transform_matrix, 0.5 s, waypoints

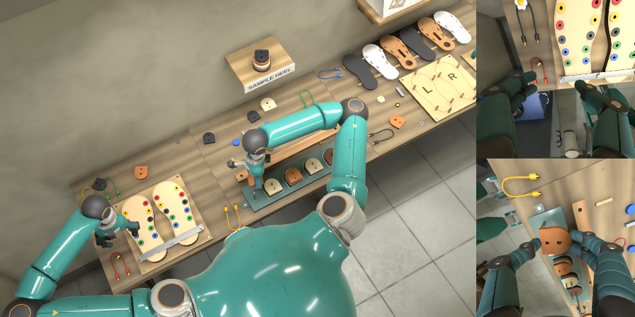R 360 -145 121, 2 1 -100, 96 -29 2, 42, tips 0 -31 145, 12 29 146, -12 29 146. L 374 303 143, 0 0 -100, -18 -98 0, 59, tips 0 39 146, 12 -37 147, -12 -38 147. Base. Camera -220 137 1475, 44 -17 -88, -47 -88 -6
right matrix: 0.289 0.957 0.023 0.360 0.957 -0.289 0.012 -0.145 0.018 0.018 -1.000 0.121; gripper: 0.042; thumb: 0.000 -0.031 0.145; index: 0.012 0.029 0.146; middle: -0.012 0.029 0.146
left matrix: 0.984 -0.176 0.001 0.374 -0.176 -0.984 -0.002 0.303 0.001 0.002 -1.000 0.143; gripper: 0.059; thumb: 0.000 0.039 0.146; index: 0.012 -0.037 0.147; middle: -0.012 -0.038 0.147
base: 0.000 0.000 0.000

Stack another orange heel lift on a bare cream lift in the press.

right matrix: 0.003 1.000 0.020 0.337 1.000 -0.004 0.010 -0.197 0.010 0.020 -1.000 0.077; gripper: 0.028; thumb: 0.000 -0.021 0.143; index: 0.012 0.021 0.145; middle: -0.012 0.021 0.145
left matrix: 0.984 -0.176 0.001 0.374 -0.176 -0.984 -0.001 0.303 0.001 0.000 -1.000 0.143; thumb: 0.000 0.038 0.145; middle: -0.012 -0.037 0.147
